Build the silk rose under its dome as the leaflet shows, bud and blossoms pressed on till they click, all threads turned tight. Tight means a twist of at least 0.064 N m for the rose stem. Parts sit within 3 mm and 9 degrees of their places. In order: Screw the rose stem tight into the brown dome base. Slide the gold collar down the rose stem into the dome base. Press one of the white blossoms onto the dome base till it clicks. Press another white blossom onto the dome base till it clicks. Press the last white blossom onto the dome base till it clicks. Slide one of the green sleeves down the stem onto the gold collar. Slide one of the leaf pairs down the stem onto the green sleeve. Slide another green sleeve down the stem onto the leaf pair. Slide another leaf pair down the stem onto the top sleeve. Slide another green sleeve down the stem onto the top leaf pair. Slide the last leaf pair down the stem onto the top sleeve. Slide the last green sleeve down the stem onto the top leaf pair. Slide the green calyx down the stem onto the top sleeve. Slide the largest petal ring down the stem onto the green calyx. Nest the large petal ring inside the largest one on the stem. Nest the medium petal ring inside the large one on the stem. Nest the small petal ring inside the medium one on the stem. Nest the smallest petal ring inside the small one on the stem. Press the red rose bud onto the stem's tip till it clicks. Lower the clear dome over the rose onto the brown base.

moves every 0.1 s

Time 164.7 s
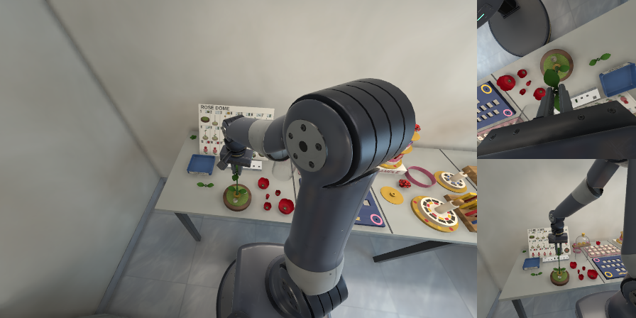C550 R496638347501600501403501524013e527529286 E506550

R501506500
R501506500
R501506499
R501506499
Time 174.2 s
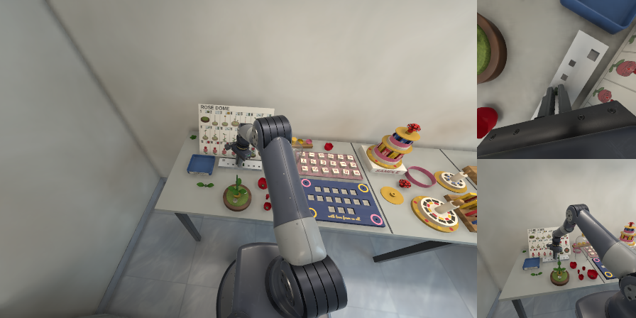C550 R496688396485598487435500576010e522577338 E506550

R500499499500500500497
hold
hold
hold
R501488499
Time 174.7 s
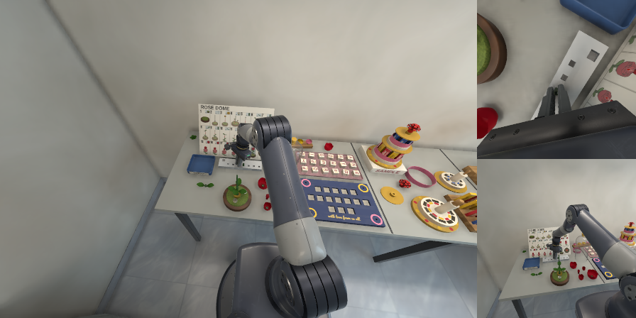C550 R496688396485598487435500576009e521577338 E506550

R500476500
R496465503500502500500
R491459505500503500500
R488454501500504500500
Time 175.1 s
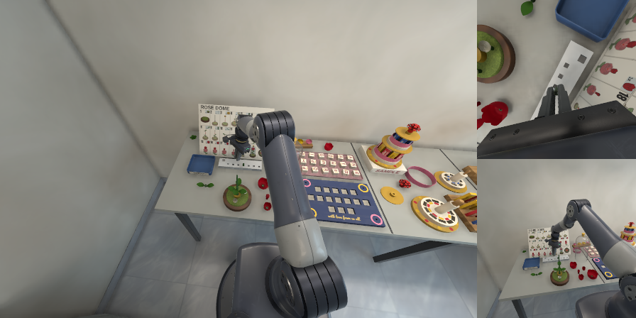C550 R494674397485598488437500578009e521570335 E506550

R488453492500505500500
R491455479500506500500
R495461467500505500500
R499465460500505501500
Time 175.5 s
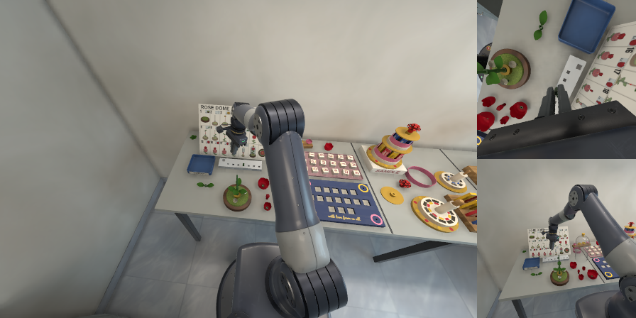C550 R490655389484598489444500583009e521555324 E506550

R501468457500505501500
R504472455500505500500
R505474453499505500500
R507476452499505500500
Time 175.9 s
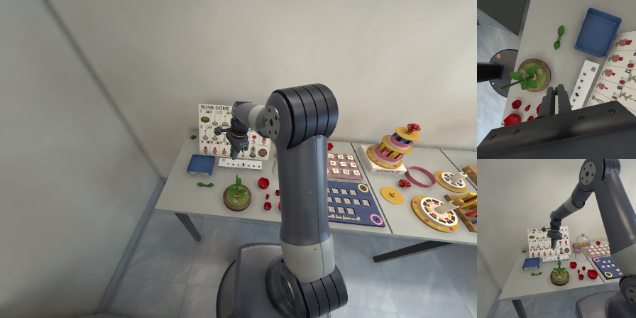C550 R491642370482598491450499587009e525539307 E506550

R508478452500505500500
R508482456500504500500
R507485463499504500500
R505488473499503500500
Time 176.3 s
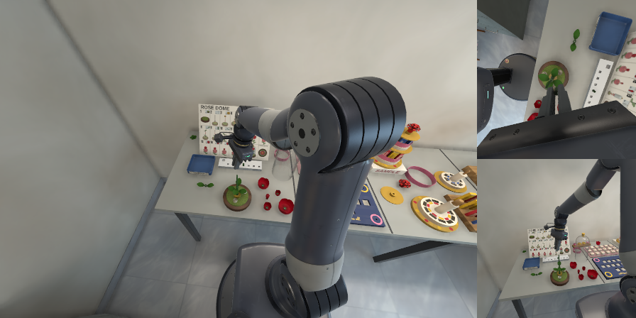C550 R494635353482598492456499590009e530530289 E506550

R503492482
R502496491
hold
hold
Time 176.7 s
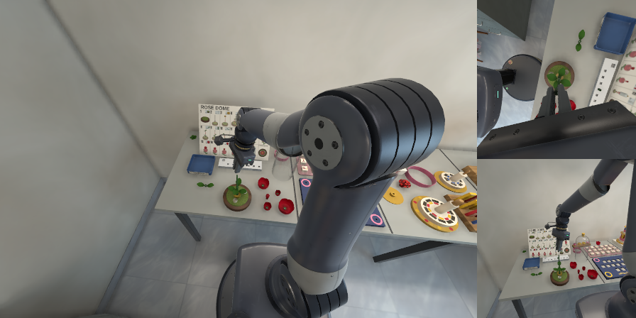C550 R495632347482598492458499591009e531528285 E506550

hold
R501500499500501500500
hold
R501499500500500500500
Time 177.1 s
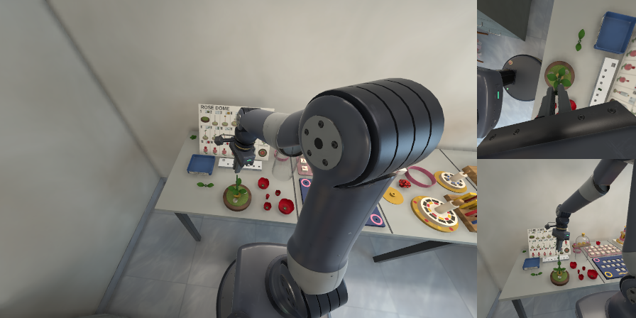C550 R495632347482598492458500591009e531528285 E506550

hold
hold
hold
R501504500
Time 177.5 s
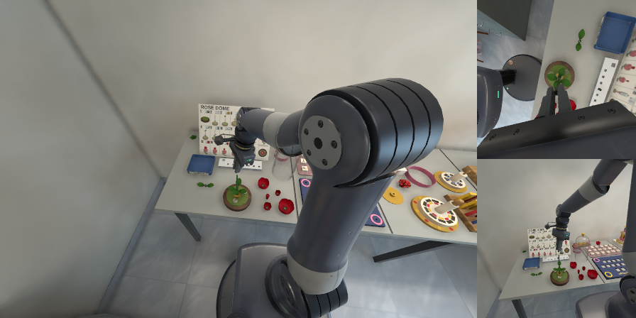C550 R495632347482598492458500591009e531528285 E506550

R502509501500500499500
R502510500
R501508500
R501507499
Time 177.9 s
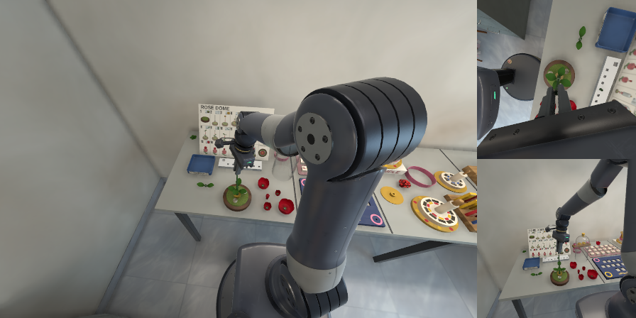C550 R496636347483598492458500591009e530529287 E506550

R501506499
R500506499
R500506500
R501504500
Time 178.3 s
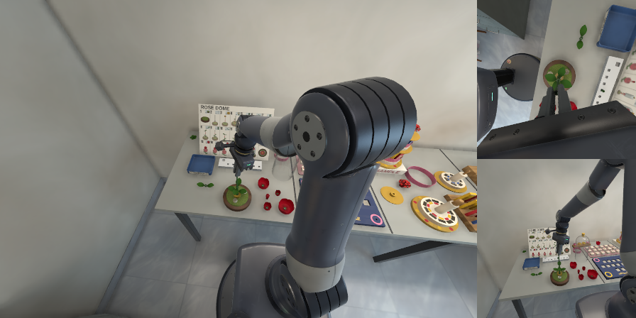C550 R496639347483598492458500591009e529529289 E506550

hold
hold
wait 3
R501507499
R500515499499500502500
